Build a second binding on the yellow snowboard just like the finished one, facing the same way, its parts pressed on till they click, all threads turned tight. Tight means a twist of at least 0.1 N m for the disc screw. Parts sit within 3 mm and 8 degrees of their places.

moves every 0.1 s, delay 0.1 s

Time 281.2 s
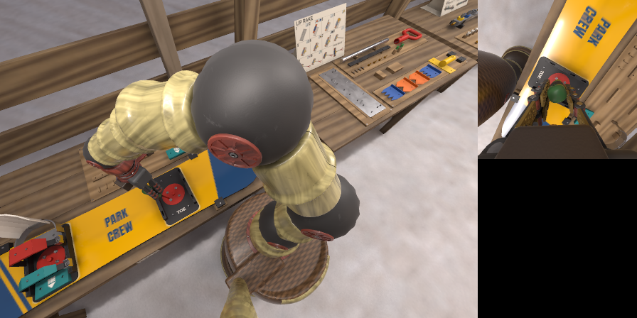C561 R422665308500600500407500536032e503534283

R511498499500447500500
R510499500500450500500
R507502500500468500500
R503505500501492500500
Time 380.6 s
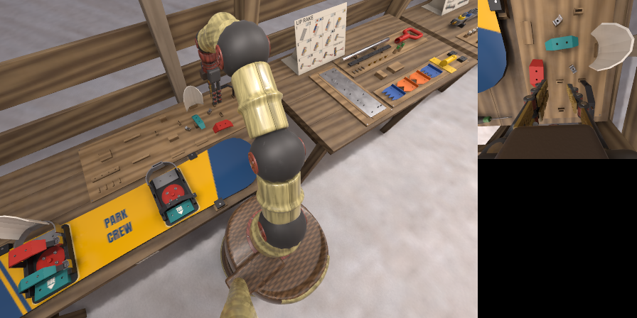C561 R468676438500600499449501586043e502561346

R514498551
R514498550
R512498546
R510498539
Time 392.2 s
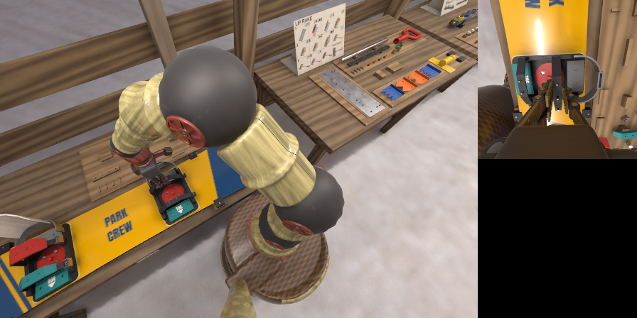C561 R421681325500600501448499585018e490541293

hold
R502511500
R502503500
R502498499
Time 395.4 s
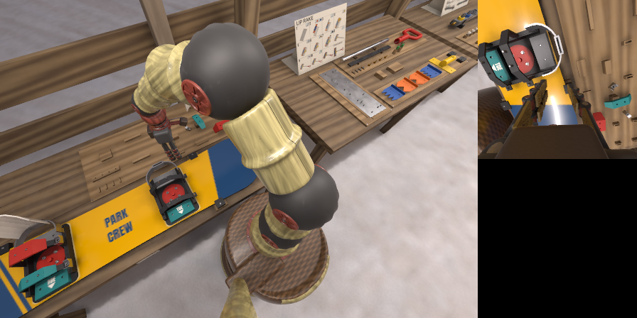C561 R432674357500600499472501596047e496540302

R516514550501512500500
R515514551501512500500
R515514551501512500500
R516515550501512500500
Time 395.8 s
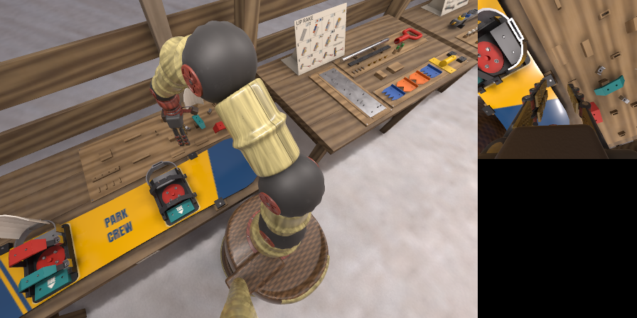C561 R438680379500600499490501599047e493546315

R516515550502512500500
R516514550502512500500
R516514550501512500500
R516515550501512500500
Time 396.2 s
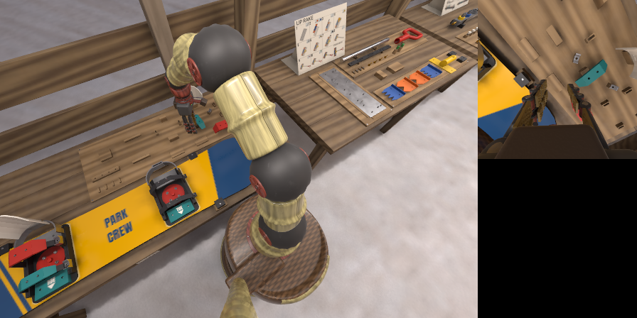C561 R444687400500600500507500600047e492554328

R515515550501512500500
R515515549501512500500
R515514550501512500500
R516514549501512500500
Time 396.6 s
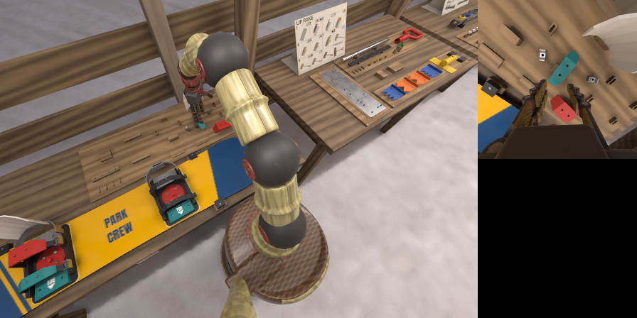C561 R449693419500600499523501597047e492564343

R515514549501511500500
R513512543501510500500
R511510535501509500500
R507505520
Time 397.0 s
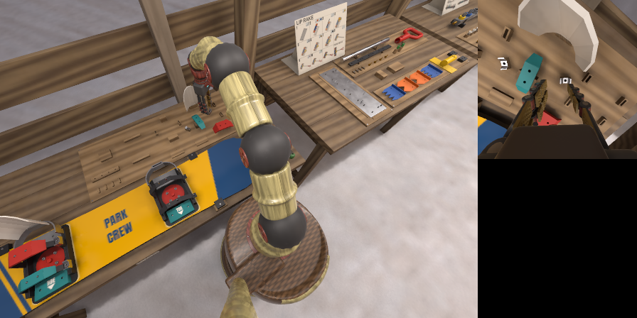C561 R455700441500600499540501592047e493577356

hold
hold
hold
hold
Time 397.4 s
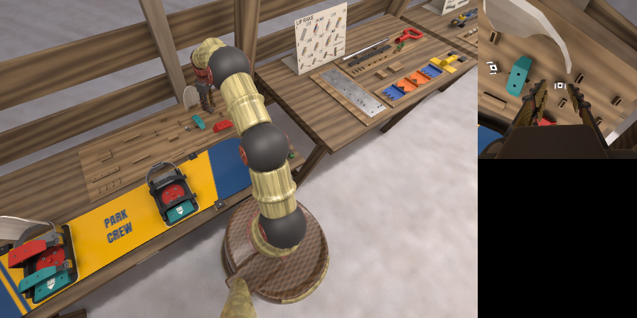C561 R457701444500600499542500591047e494581359

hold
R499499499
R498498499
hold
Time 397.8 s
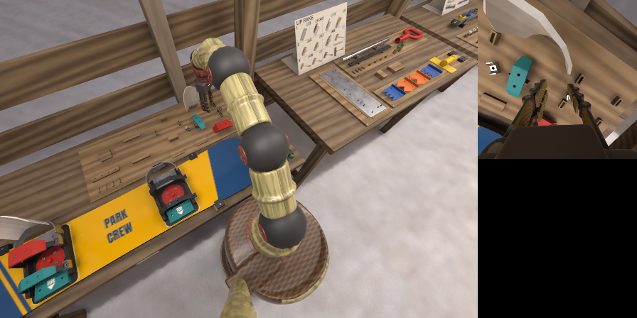C561 R456701444500600500542500591047e493581359

hold
hold
R503492499500501500500
R507486500500502500500
R518489504501503500500
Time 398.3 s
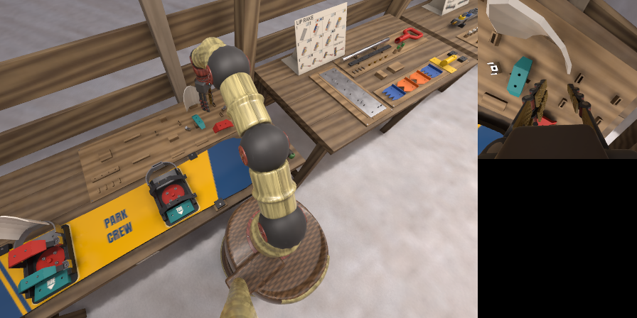C561 R457699444500600500543500590047e494581359

R529498508500505500500
R535504510500506500500
R535504510500506500500
R530502507500505500500
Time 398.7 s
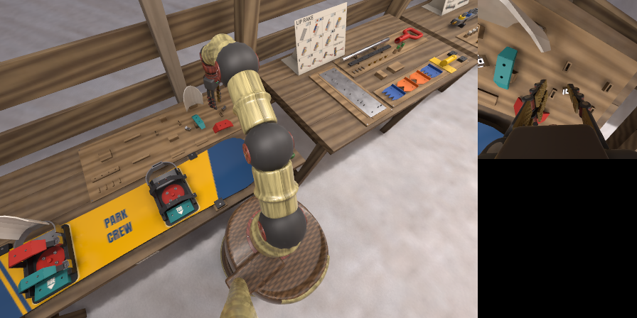C561 R469699448500600500550500587047e499579360

R523500505500504500500
R512499502
hold
hold
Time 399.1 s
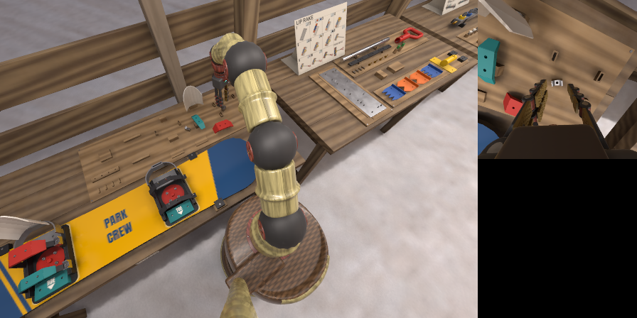C561 R476700451500600500554501584047e503580362

hold
hold
R500498498
R500497497
hold
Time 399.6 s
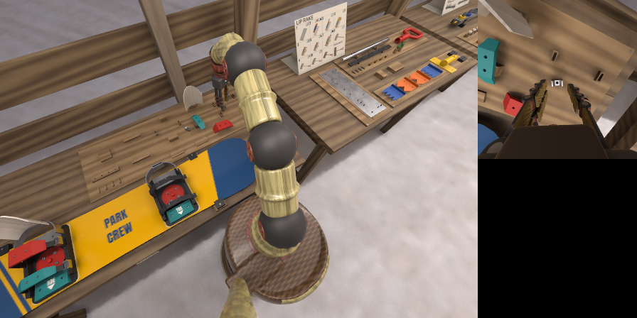C561 R477700451500600500554500584047e503580362

hold
hold
R500506499
R500513499500501500500
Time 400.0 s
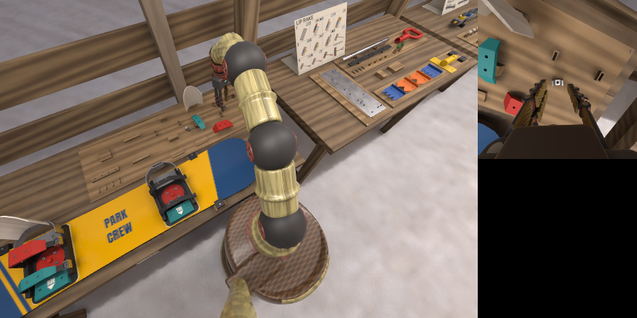C561 R476700451500600500554500584047e503580361

R500515498
R500512499
R500510499501500500500
R500508499
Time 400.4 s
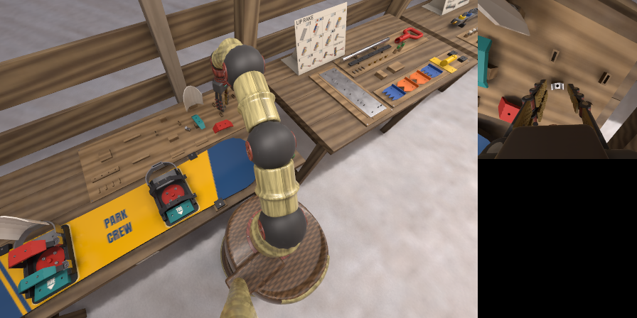C561 R477707450500600499555500584047e503583363

R499504499
hold
R500500499501500500460
R500500499501500500460
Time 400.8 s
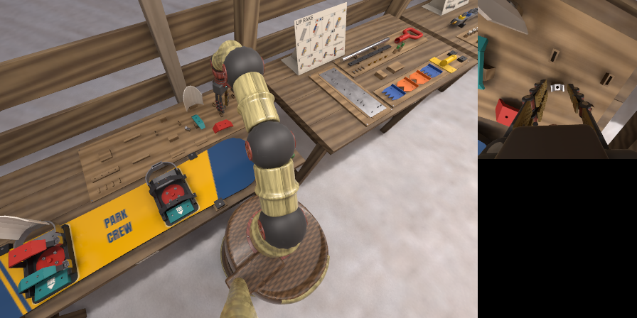C561 R476708451500600500554500584047e503585364

R500500498500500500460
hold
R500500499501500500460
R500498499501500500463
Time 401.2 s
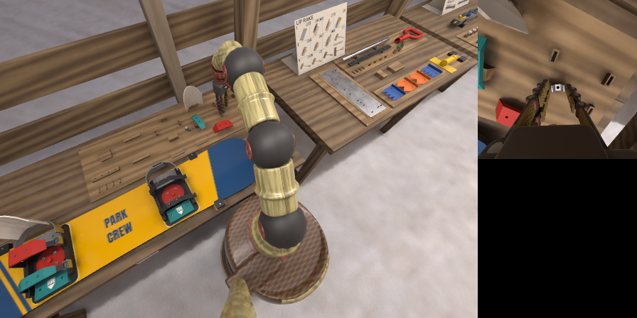C561 R477709450500600499554501584032e503585364

hold
hold
hold
hold
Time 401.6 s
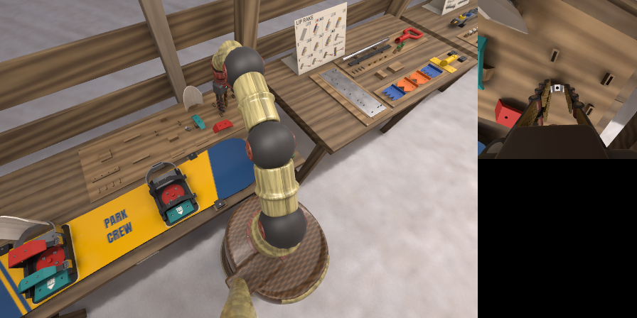C561 R477709450500600500554500584030e503584364

R500493499
R500484499
R500481499
hold
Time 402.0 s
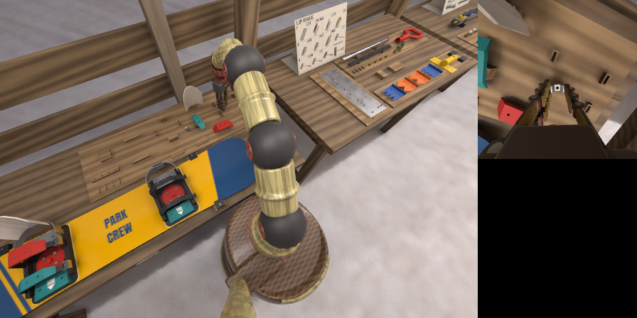C561 R477705450500600500554500584029e503583363

R500496498
hold
hold
R499487497
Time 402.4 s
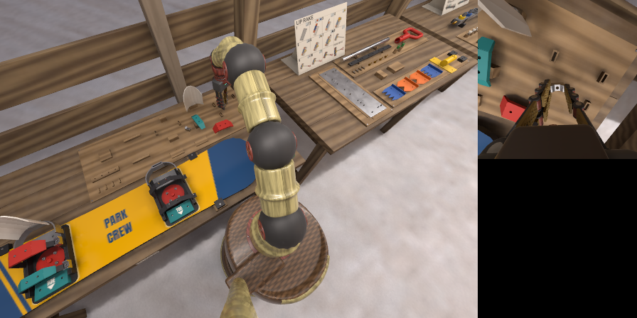C561 R477704450500600500554500584029e503582362

R499476492500499500500
R496474477500495500500
R493482459500491500500
R490488449500488501500
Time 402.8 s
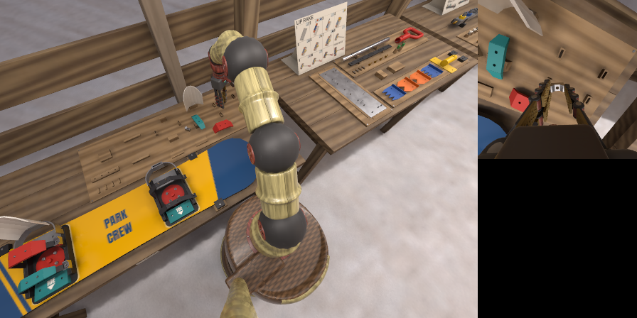C561 R475696444500600500550500586029e503575358

R490491447500487501500
R490493447499488501500
R490494447499488501500
R490493446499487501500
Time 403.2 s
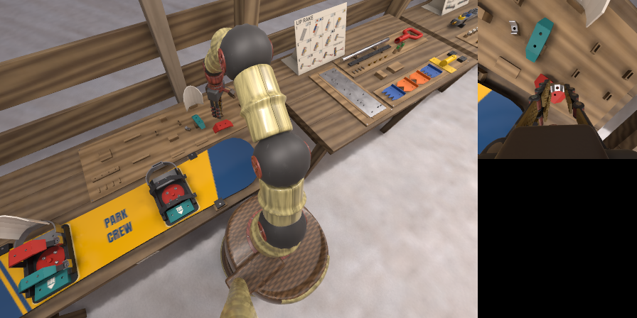C561 R472693425498600501536500593029e503562344

R491492446499487501500
R491492446499488502500
R490493447499488502500
R490493447498487501500
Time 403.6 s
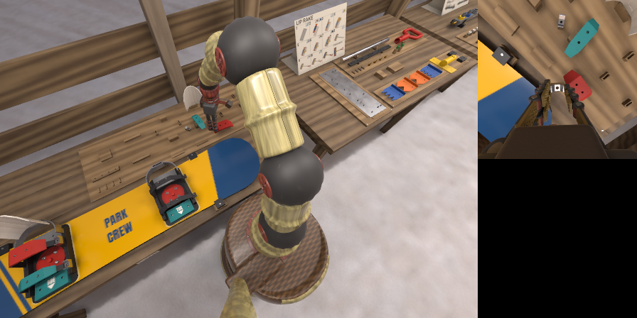C561 R467690399496600501515500599029e504552330

R490493447499487501500
R491493447499488501500
R491492447499488502500
R491492447499487502500
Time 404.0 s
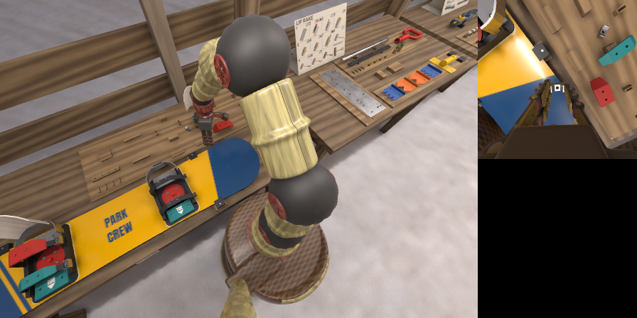C561 R463688377495600500497500600029e505545316

R491493447499487501500
R490493447498487501500
R490493447498487502500
R491493447499488502500
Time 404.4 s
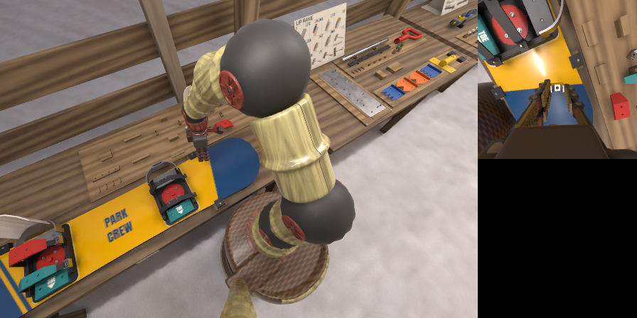C561 R458685354493600498477500597029e508539302

R491492447499488502500
R491492447499487502500
R491493448498487501500
R491494450498488501500
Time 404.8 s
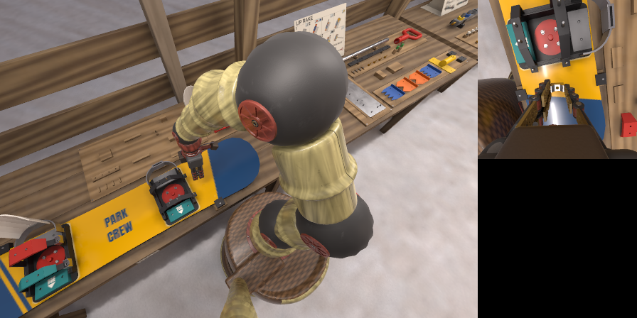C561 R455683334492600497462499592029e513536290

R491497456499490502500
R495507471499493502500
R498516486
R499513497
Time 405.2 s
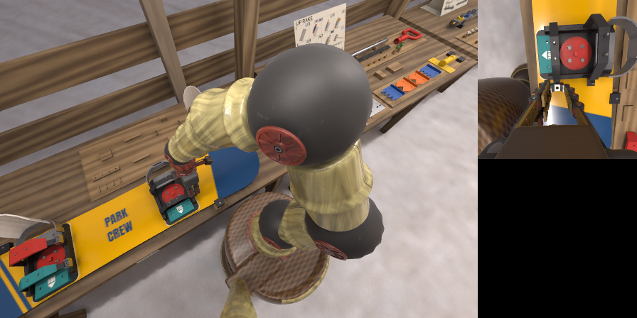C561 R452685316491599495448499585029e515535284

R500504500499499500500
hold
hold
hold
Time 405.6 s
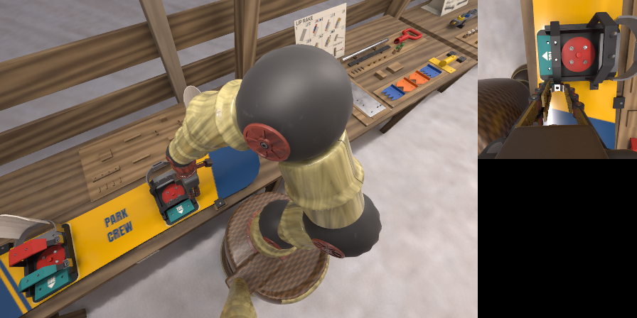C561 R451687315491599494447500585029e513536285

hold
R501499501
R502499501
R502499501
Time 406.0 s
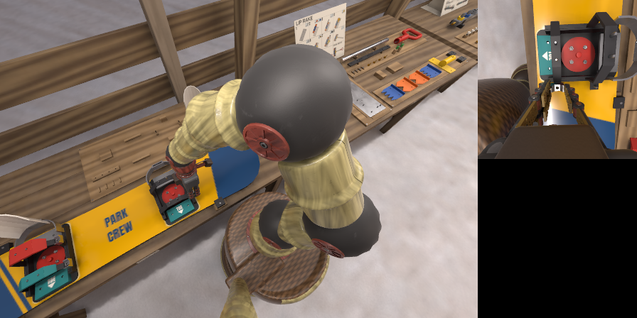C561 R451687316491599494447500585029e513536285

hold
hold
R501503499
R501507499
R501508500
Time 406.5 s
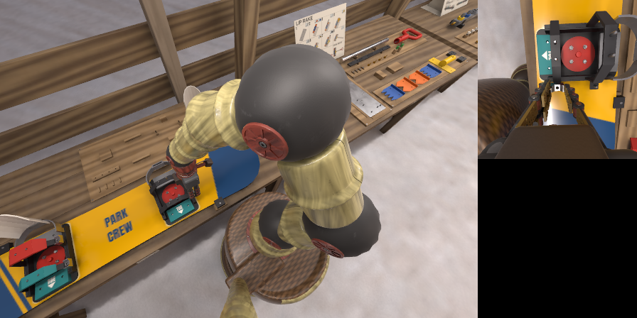C561 R451688316491599494447500585029e512536286

R502507500
R502510500
R501513500
R501513499
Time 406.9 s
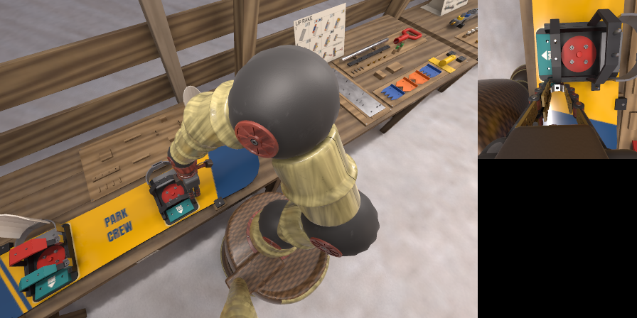C561 R450690316490599494447500585030e509537287

hold
hold
hold
R501504499
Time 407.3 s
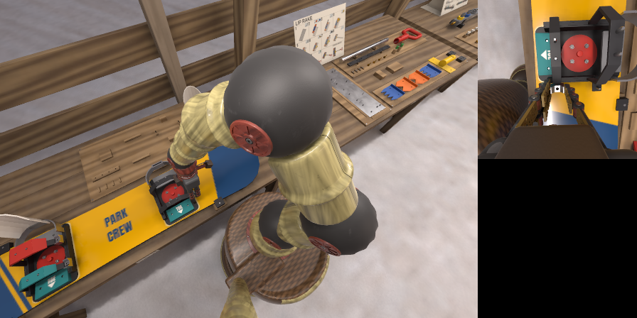C561 R451691316491599494447500585029e509538288

R501500499
R501496499
R501492499
hold
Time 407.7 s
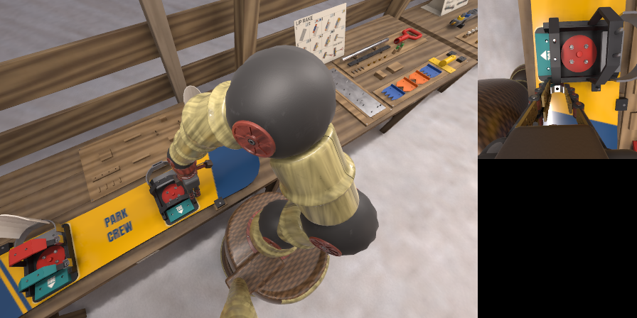C561 R451691316491599494447500585029e510537287

R503496499
hold
hold
R501501500
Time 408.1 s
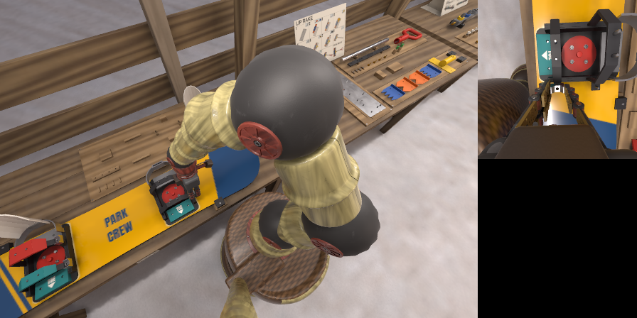C561 R451689316491599494447500585029e511537286

R501505500
R501506499
R501506499
R501507499
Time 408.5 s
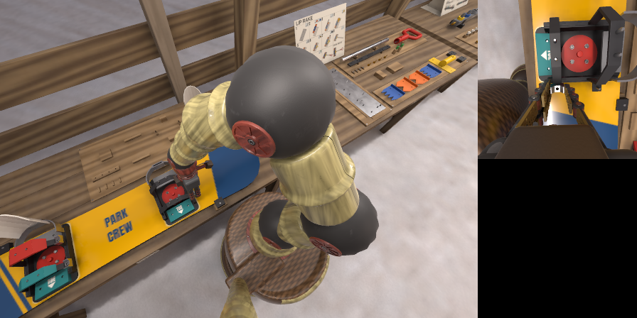C561 R451691316491599494447500585029e510537287

R501510499501500500500
hold
hold
R501506499
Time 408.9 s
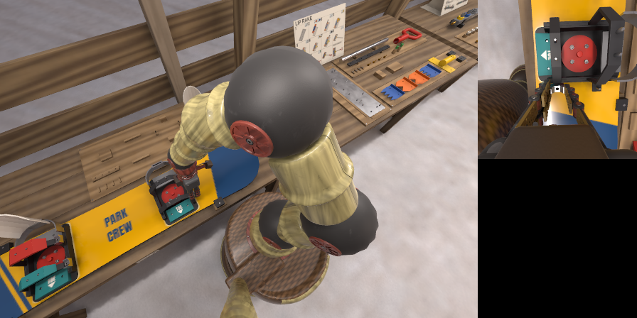C561 R450691316490599495447499585029e508538288

R501502499
R501497499
R501494499
R501494499
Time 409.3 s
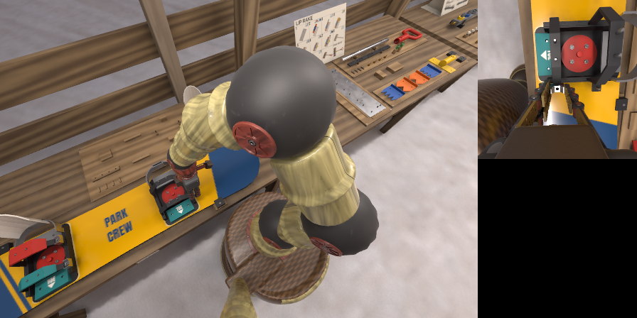C561 R451690316491599495447500585029e510537287

hold
hold
R502498500
hold
hold
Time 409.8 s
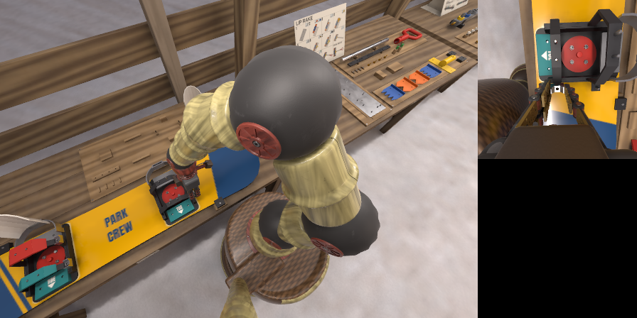C561 R451690316491599495447500585029e511537286

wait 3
R503501500
R504503501
R503505501
R502505501
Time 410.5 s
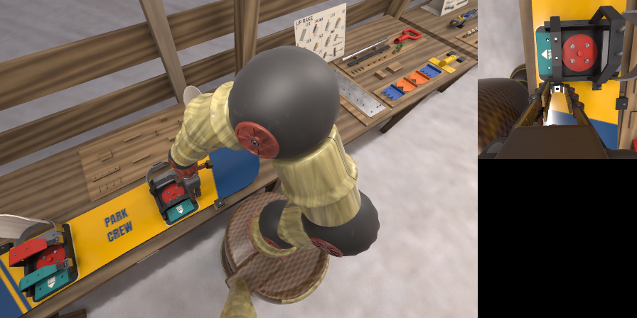C561 R452691316491599495447500585029e511537287

R501505500
R501506499
R501503499
hold
